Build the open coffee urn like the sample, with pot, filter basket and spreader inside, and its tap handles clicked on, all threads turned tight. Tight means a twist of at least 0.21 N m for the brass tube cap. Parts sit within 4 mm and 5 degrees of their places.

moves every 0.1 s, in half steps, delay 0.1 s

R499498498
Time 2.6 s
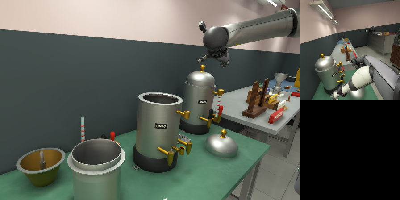C516 R564513443479553582596496527081t513490603i518589604m503590605r489590602e621479386

hold
Ri501500500r500491501
Rm501500500r500464495
Ri502500500m502500500r502446473
Rr502456456
Rr502479460
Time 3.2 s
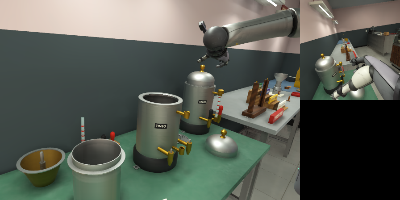C516 R564513443479553582596496527081t513490603i519589604m504590605r489555597e621479386

hold
hold
Rr500500497
B502501505
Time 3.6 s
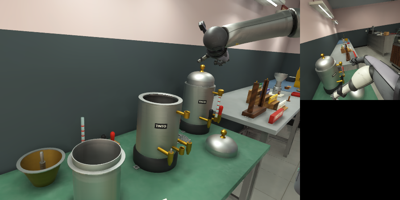C516 R564513443479553582596496527081t513489603i520589604m505590605r491534557e621479386

B506505518
B511510536
R493502499 B516515552
B520518563
